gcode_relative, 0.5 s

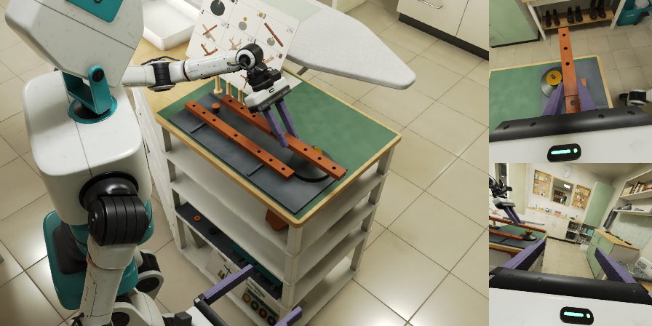R 286 -431 231, 95 30 -7, 31 -94 13, 128. L 569 41 123, 23 -57 -79, -93 -37 1, 31. Base. Camera 42 -877 1143, 27 63 -73, 92 -39 0

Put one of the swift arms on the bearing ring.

T2 G91 G1 X72.9 Y-55.4 Z12.5 A0.1 B0.1 C-0.7 S0.5
